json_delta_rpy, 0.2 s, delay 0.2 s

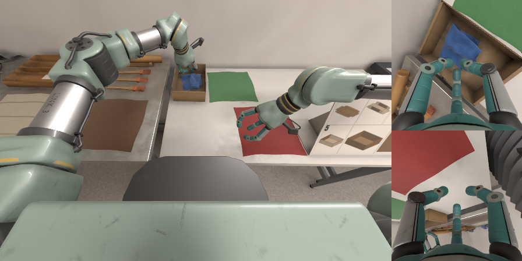R 369 -194 900, 7 42 -91, -49 81 33, 40, tips 0 -28 147, 25 14 147, -24 14 147. L 728 34 925, 47 -13 -87, -45 -88 -11, 13, tips 0 15 147, 12 -7 147, -13 -7 147. Base. Head 0 57. Camera 96 -2 1317, 54 0 -84, 0 -100 0

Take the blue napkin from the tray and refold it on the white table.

{"right": {"grip": 0.29}, "left": {"position": {"x": -9.8, "y": 0.1, "z": -4.8}, "rotation": {"roll": 1.5, "pitch": 3.3, "yaw": 0.0}, "grip": 0.39, "thumb": {"thumb_x": 0.0, "thumb_y": 5.6, "thumb_z": 0.1}, "index": {"index_x": 5.1, "index_y": -2.6, "index_z": 0.0}, "middle": {"middle_x": -4.0, "middle_y": -2.5, "middle_z": 0.0}}}
